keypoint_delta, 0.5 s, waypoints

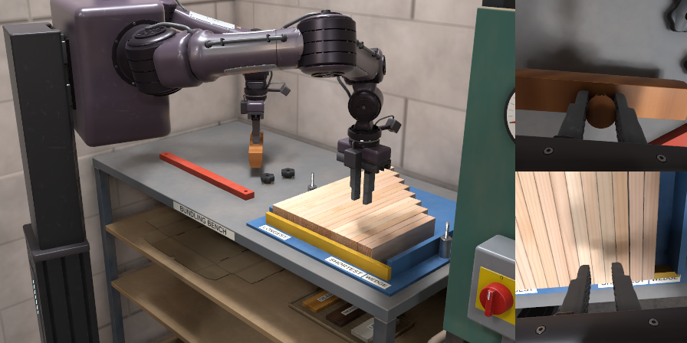R 219 551 1287, 0 100 0, 66 0 -76, 22. L -11 595 1845, 0 100 0, -3 0 -100, 27. Base. Camera 685, 0 36 93, 100 1 0

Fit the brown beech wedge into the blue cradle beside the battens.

R500500500 L519420479503500529501500475 B500500500
